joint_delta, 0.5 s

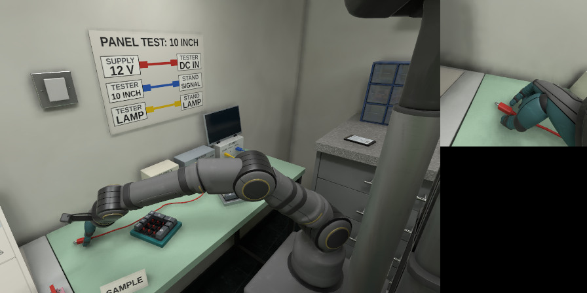R joints -57 42 -15 66 -29 41 100, 533 423 12, 20 43 -88, 91 -42 0, 14, tips 12 21 104, 13 58 105, 6 36 62. Torso joints 337. Base. Camera -71 523 481, 63 -67 -39, -73 -68 -2

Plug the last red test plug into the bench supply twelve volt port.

R500505500495500500501489t500507500i501490499m500500500
